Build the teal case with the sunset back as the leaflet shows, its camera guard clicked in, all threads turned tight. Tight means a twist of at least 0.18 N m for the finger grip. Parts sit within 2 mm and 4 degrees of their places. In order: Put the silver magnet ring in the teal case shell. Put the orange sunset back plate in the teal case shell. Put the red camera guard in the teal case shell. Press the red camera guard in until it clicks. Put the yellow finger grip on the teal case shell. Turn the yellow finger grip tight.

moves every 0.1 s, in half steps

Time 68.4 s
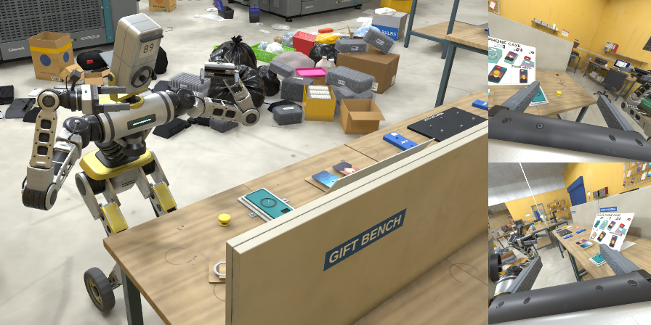C530 R416646592595507530530503405110e352711555 L482658658507507400401492493110e509718727

hold
R500496500 L500496500
R500486500e500486500 L500486500e500486500
R500474500e500474500 L500474500e500474498
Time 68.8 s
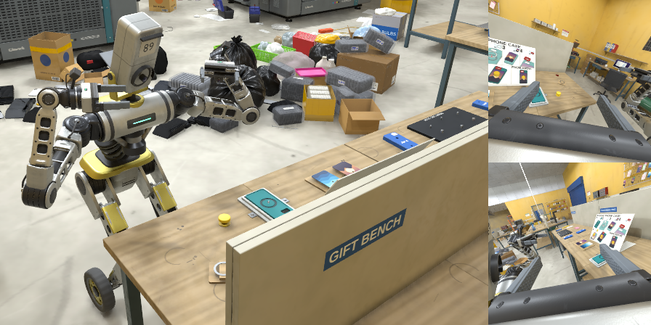C530 R416644592595507530530503405110e352709555 L482656658507507400401492493110e509717727

R500462500e500462500 L500462500e500462500
R500452500e500452498 L500454500e501452506
R500452500e500452498 L500452500e500450508
R500458500e500458500 L500458500e500456502
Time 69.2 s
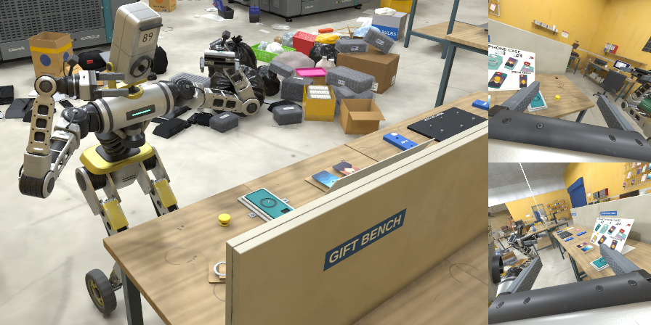C530 R416634592595507530530503405110e352699555 L482646658507507400401492493110e509707728

R500462500e500462500 L500460500e500462498
R500462500e500462500 L500460500e500462498
R500460500e500460500 L500460500e500460500
R500458500e500460500 L500460500e500460502
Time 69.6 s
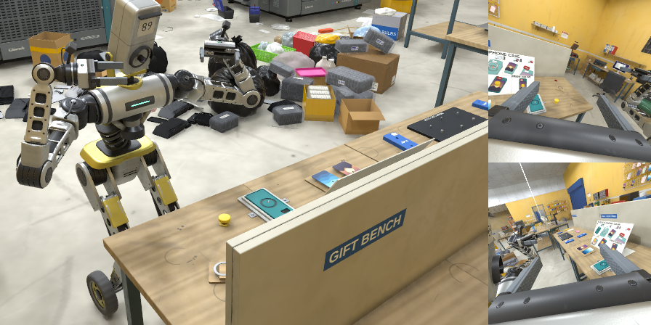C530 R416625592595507530530503405110e352691555 L482637658507507400401492493110e509698728

R500460500e500460500 L500460500e500460500
R500462500e500462500 L500462500e500462498
R500464500e500464500 L500464500e500464498
R500466500e500466500 L500464500e500466498
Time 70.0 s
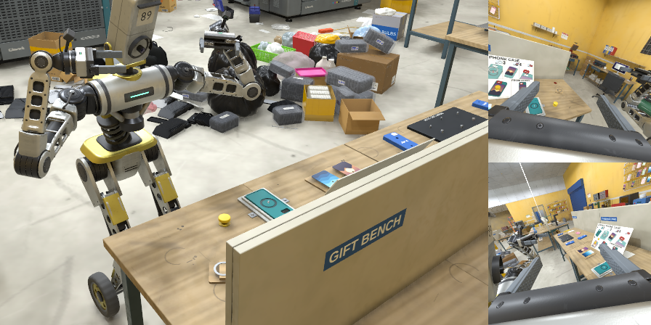C530 R416617592595507530530503405110e352682555 L482629658507507400401492493110e509689728

R500464500e500464500 L500464500e500464500
R500464500e500464500 L500466500e500466500
R500468500e500468500 L500468500e498468498
R500476500e499476504 L500476500e498478489
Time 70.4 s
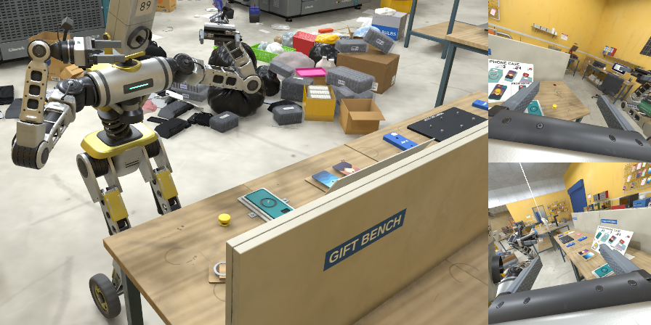C530 R416610592595507530530503405110e352675555 L482621658507507400401492493110e509682728

R500488500 L500488500e498490489
hold
hold
hold
hold
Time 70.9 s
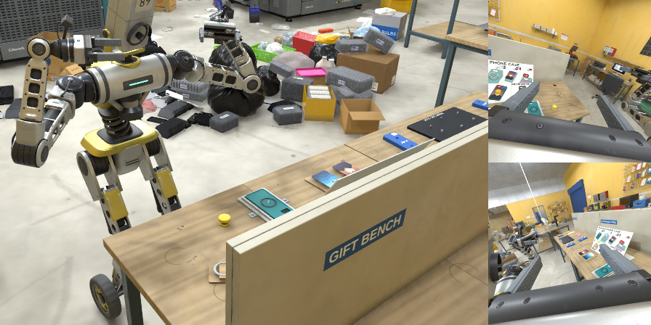C530 R416609592595507530530503405110e352673555 L482621658507507400401492493110e509681726

hold
B506500504
B517500512
B531501521
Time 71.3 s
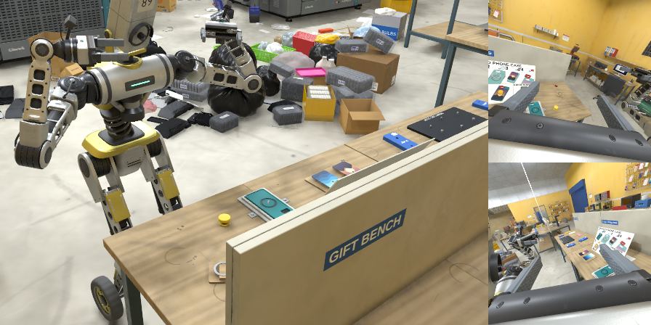C530 R421609589595507532532503405110e356673552 L485620657509507401401492490110e510681726

B543501529
B553501535
B558502539
B560503541
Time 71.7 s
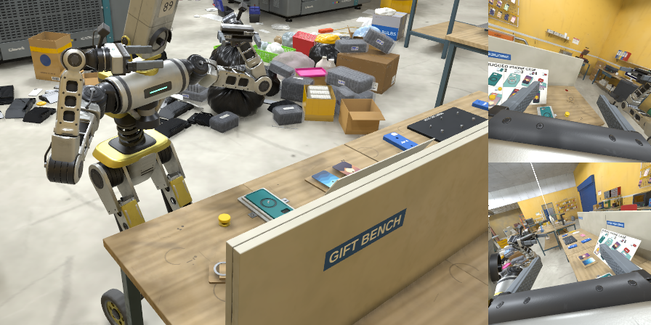C530 R447609576590507542542503409110e384673534 L504621650520507402402492480110e519681722

L502500502 B559502540
R502500502 B554502537
B545501531
L498500502 B534501524
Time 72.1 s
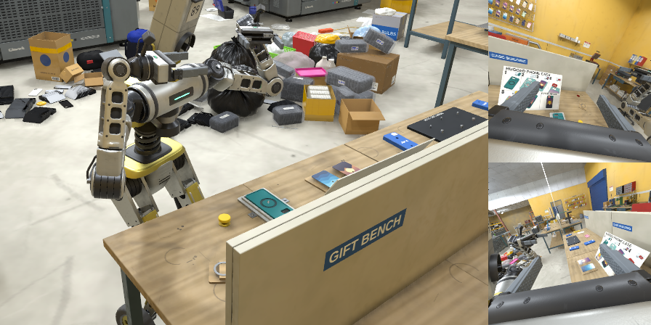C530 R473609567585507552551504414110e416673517 L522621647530507405405492470110e530681719

B521501515
R494498501
hold
L496498501
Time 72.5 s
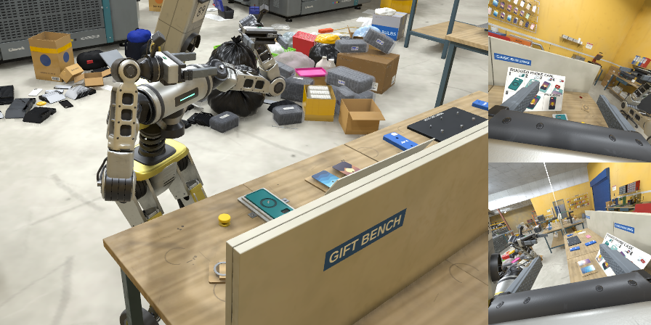C530 R476609566585507553553503415110e424673514 L524621647532507405406492468110e533681719

hold
hold
hold
R500504498500502500463
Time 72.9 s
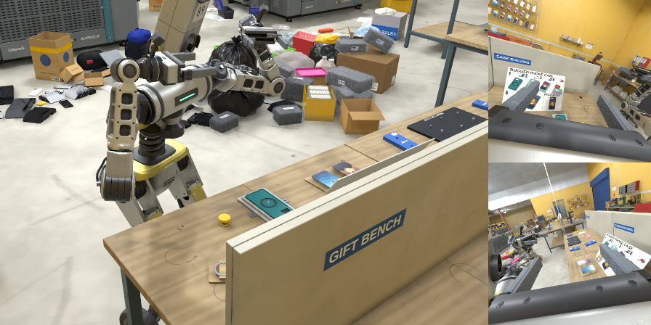C530 R477609566585507553553503415110e424673514 L524621647532507405406492468110e532681719

R505530485501508506500
R510558469499514514500
R514580458499520518500
R515592452500524520500
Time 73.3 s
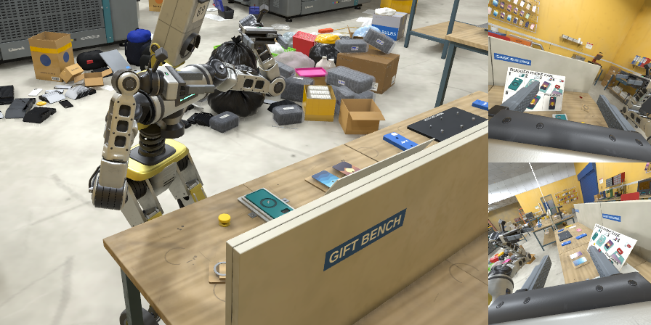C530 R479623558589516542541508409073e417680515 L524621646532507405406492468110e532681719

R516598448500526522500e457556520
R516598448498526522500e463554523
R516598448498526522500e463550525
R514600450500528522500e462546527
